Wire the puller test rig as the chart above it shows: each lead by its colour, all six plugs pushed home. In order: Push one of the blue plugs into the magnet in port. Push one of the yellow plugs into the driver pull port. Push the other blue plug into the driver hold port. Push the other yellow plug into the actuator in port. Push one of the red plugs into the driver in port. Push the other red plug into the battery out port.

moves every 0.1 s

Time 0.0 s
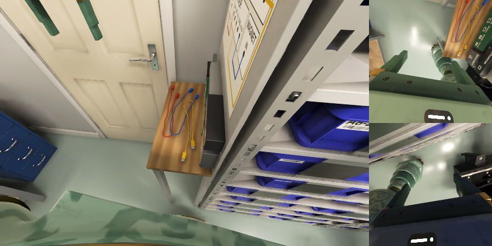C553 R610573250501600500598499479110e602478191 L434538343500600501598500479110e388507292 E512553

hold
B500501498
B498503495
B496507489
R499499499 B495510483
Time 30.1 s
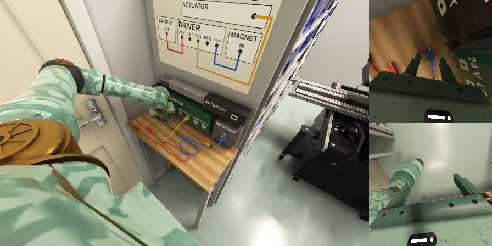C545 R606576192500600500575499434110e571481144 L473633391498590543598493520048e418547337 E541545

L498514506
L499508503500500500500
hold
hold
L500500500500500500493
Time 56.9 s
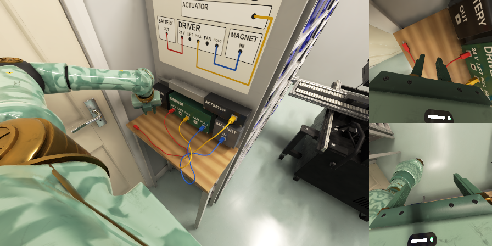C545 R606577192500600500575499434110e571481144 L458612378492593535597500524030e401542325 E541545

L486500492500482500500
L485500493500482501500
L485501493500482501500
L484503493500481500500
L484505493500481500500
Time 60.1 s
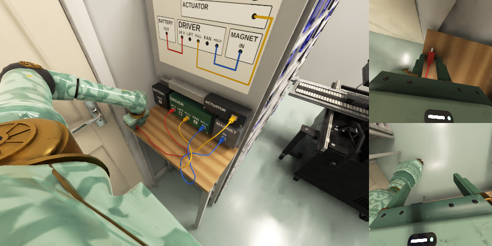C545 R606577192500600500575499434110e571481144 L438637377472593523564500577030e404545328 E541545

hold
L500500500500500500470
hold
hold
hold
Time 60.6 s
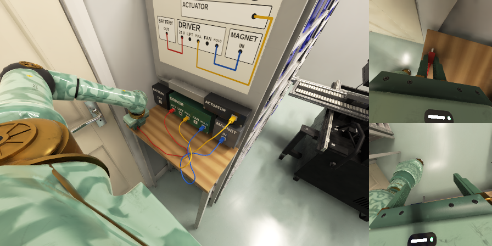C545 R606577192500600500575499434110e571481144 L437637377472593523564500577014e404545328 E541545

hold
hold
L500488500500506500500
L500477500500512500500
L500473501500516500500
L502477502500517500500
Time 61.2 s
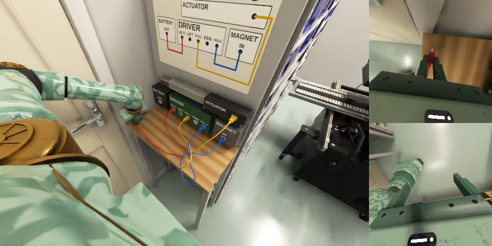C545 R606577192500600500575499434110e571481144 L438628377477593528577500564014e400544324 E541545

L503482504500519500500
L504486506500519500500
L504489506500519500500
L504491506500519500500
L505494507500519500500
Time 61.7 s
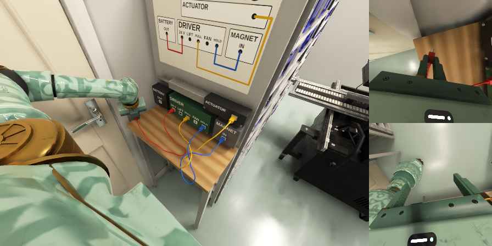C545 R606577192500600500575499434110e571481144 L440622380488593534594500534014e395543319 E541545

L505496507500519500500
L506497507500519500500e498502496
L506498507500519500500e498503496
L506498507500519499500
L506499507500519499500
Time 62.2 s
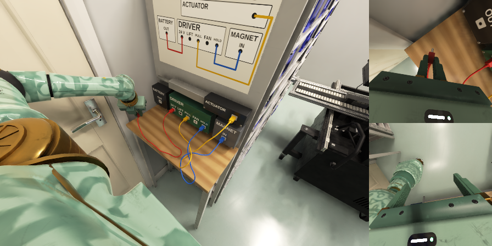C545 R606576192500600500575499434110e571481144 L443620384500593536600500500014e394543317 E541545

L506500508500519500500
L507500508500519500500
L507499508500519500500
L507499509500519500500
L508499510500519500500
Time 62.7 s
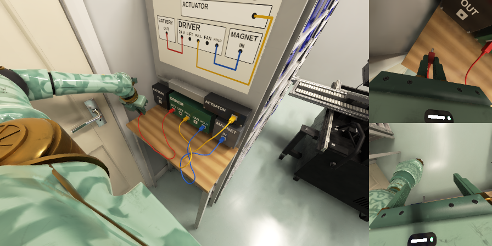C545 R606576192500600500575499434110e571481144 L447620389512593534594500466014e395543319 E541545

L510500511500519500500
L512500513500519500500
L515500517500519500500
L519499522500516500500
L522499525501512500500
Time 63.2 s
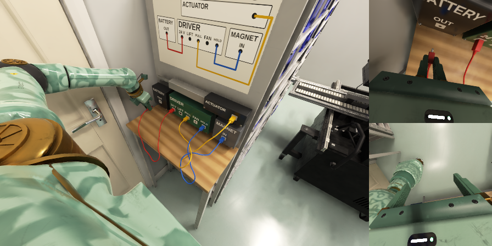C545 R606576192500600500575499434110e571481144 L455620398522593528578500438014e402543326 E541545

L520500523501507500500
L516500519e521497516
L508499510
hold
L499500499500500500500
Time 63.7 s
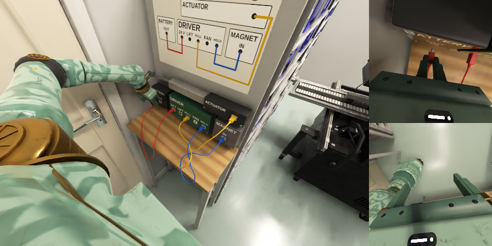C545 R606577192500600500575499434110e571481144 L460621404523593528576500435014e410542332 E541545

L500499500
hold
hold
hold
L502499502
L504499505
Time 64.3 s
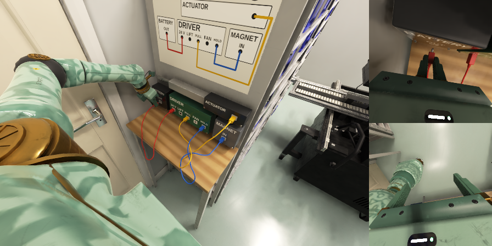C545 R606577192500600500575499434110e571481144 L461621404523593527576500435014e411542333 E541545

L505499505
L504499504
L504499504
L505499506
L506499508
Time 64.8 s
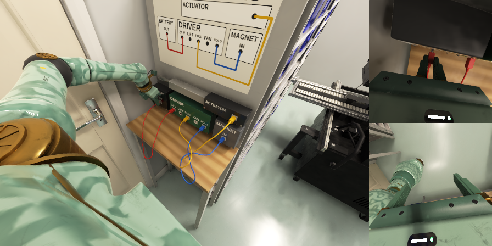C545 R606577192500600500575499434110e571481144 L463620407523594527576500435014e414543335 E541545

L507499509501500500500
hold
L506500507
hold
hold
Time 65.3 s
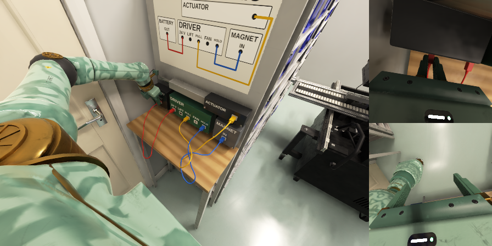C545 R606577192501600500575499434110e571481145 L464620408522594526575501434014e416543336 E541545

L501499502
L499499499
hold
L500499499
hold
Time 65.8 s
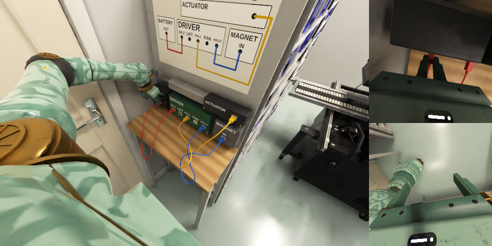C545 R606576192500600500575499434110e571481144 L463620407523593527576501435014e415543335 E541545

hold
L500499499500500500516
hold
hold
hold
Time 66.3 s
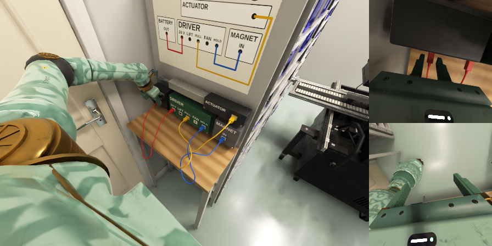C545 R606577192500600500575499434110e571481144 L463620407523593527576501435030e414543335 E541545

L499498499
L498490497
L497479492500500499509
L499473483502500498500
L503472473503500497511
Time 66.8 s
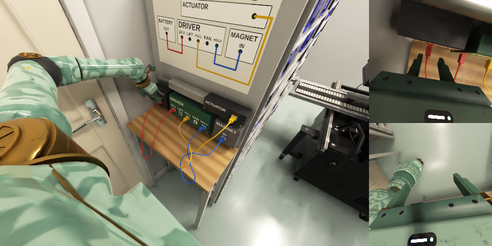C545 R606577192500600499575499434110e571481144 L463612402524592529576501435050e409541331 E541545

L507473465504501496500
L510476461505500495511
L511477460505500495500
L511478460505500495509
L510479463505500495500e481506476
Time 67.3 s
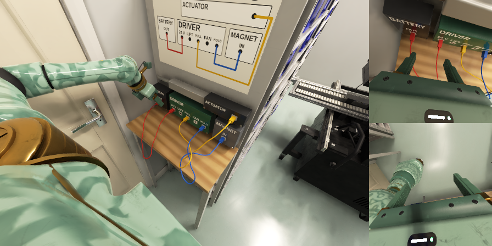C545 R606577192500600499575499434110e571481144 L467599382532587538576501435070e394543318 E541545

L509482468504500496500e485507480
L506490481
L503497493500501499500
hold
hold
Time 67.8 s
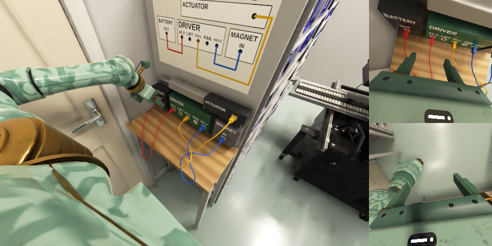C545 R606576192500600499575499434110e571481144 L469595376534585540576500435070e390544313 E541545

hold
hold
hold
hold
hold
